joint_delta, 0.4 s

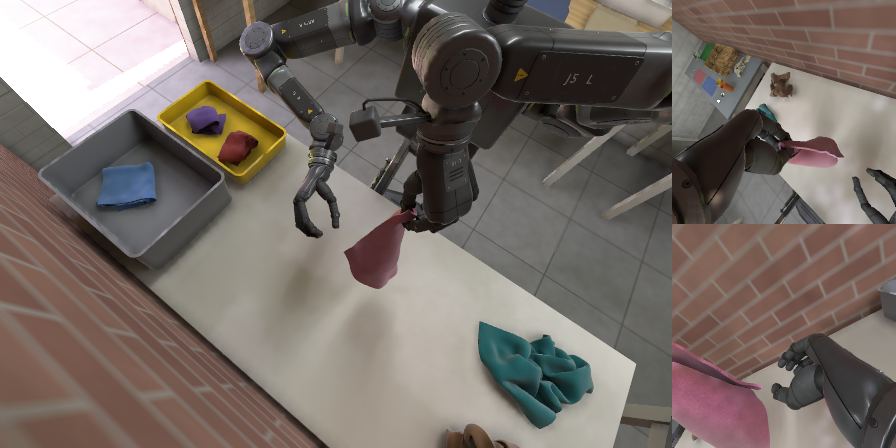R joints 57 52 -80 127 -6 -47 154, 470 -51 247, 37 87 -34, 92 -39 0, 28, tips 15 27 124, 21 68 125, 4 72 125, -13 70 122, -27 72 109. L joints 140 13 -118 79 119 -100 116, 458 85 470, -11 -22 -97, -41 -88 25, 0, tips 22 -48 121, 24 -59 127, 4 -50 123, -13 -49 122, -27 -52 109. Torso joints 350. Base. Camera 719 106 892, -38 -20 -90, -60 80 7

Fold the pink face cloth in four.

R431466548503436469525502t500497501i500501500m500498500r500501500l500499500 L500492498489506493510500t498476487i495524490m500504498r500500500l500501500 B500500500
